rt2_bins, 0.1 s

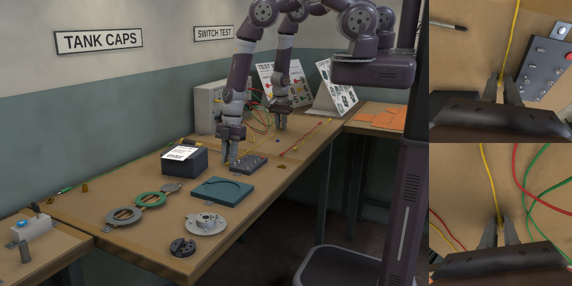R 401 -116 16, 0 -17 -98, 100 0 0, 18. L 400 353 17, -1 17 -98, -100 0 1, 18. Base. Camera -175 1333 468, 51 -80 -32, -84 -54 -2

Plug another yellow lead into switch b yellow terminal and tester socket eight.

0 128 128 127 128 128 128 205 128 128 127 128 128 128 205 128 128 128
